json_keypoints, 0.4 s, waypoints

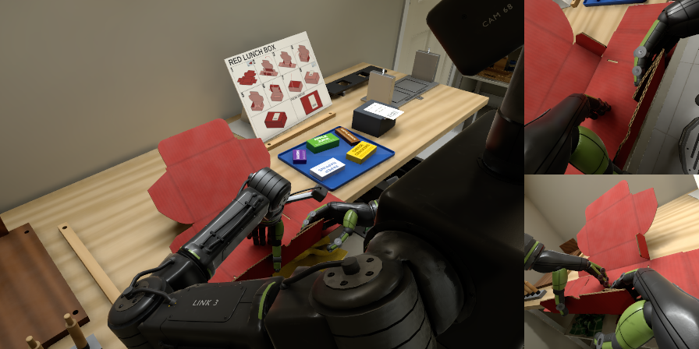R 333 -81 850, 3 93 -37, 100 -3 1, 61, tips 15 9 124, 21 86 125, 4 85 125, -12 84 122, -28 87 109. L 384 19 834, -23 17 -96, -81 52 28, 96, tips 16 9 123, 21 -106 124, 4 -108 125, -12 -107 122, -28 -104 102. Base. Camera -58 435 1482, 61 -54 -58, -68 -73 -3
{"right": {"points": [329.9, -192.2, 893.7, 292.7, -79.6, 849.2, 373.7, -81.6, 850.1], "thumb": [14.7, 9.5, 124.0], "index": [20.8, 85.8, 125.3], "middle": [4.0, 85.1, 125.2], "ring": [-12.1, 84.4, 121.8], "little": [-27.8, 86.6, 109.2]}, "left": {"points": [411.4, -1.2, 949.0, 337.4, 49.0, 850.2, 430.9, -11.4, 817.6], "thumb": [15.7, 9.0, 122.6], "index": [20.8, -106.2, 124.0], "middle": [3.9, -107.7, 125.1], "ring": [-12.4, -106.8, 121.6], "little": [-28.1, -104.4, 102.2]}, "base": [0.0, 0.0, 0.000]}

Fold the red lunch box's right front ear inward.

{"right": {"points": [357.1, -220.7, 893.7, 320.5, -108.5, 848.3, 400.1, -110.4, 849.2], "index": [20.8, 84.3, 126.1], "middle": [4.0, 84.6, 125.2], "ring": [-11.6, 84.6, 121.8], "little": [-28.5, 85.9, 109.5]}, "left": {"points": [413.3, -0.5, 937.9, 335.4, 51.9, 843.4, 427.6, -7.5, 805.6], "thumb": [15.2, 7.9, 123.1], "index": [20.7, -106.3, 124.3], "middle": [3.9, -105.8, 126.9], "ring": [-12.6, -106.9, 121.5]}, "base": [-0.1, -0.1, 0.000]}
